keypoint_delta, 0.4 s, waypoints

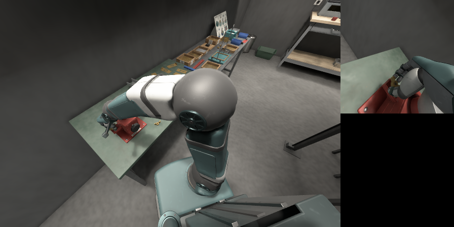R -318 536 315, 2 100 6, -92 -1 40, 24, tips 15 26 124, 21 64 125, 4 65 126. Base. Camera 648, 0 79 61, 100 0 0

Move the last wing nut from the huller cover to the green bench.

R505501509481500488509501482t500507500i500492500m500492500 B500500500
